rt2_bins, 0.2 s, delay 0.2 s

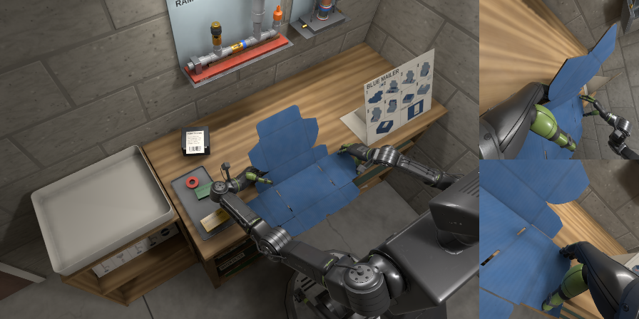R 435 -233 795, 4 -1 -100, 100 0 4, 96, tips 14 -13 123, 21 106 124, 4 105 125, -13 107 122, -27 101 104. L 539 128 874, -54 -84 0, -73 46 51, 96, tips 15 12 123, 21 -106 124, 4 -106 125, -13 -107 122, -28 -104 102. Base. Camera 98 551 1990, 43 -28 -86, -53 -85 0

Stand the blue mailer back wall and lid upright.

0 128 128 128 128 128 128 1 128 128 128 128 128 128 128 129 127 128 128 128 128 128 128 118 129 128 133 101 119 0 128 128 128 127 129 128 128 128 128 128 128 128 128 128 128 128 128 128
